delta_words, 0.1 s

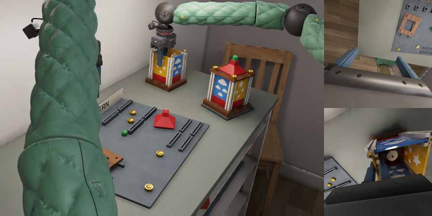R 49 601 1475, 0 100 0, 61 0 79, 15. L -144 369 664, 0 100 0, 52 0 85, 110. Base. Camera 709, 4 48 87, 100 -8 0

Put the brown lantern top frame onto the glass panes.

R up 2 L right 0 B500500500
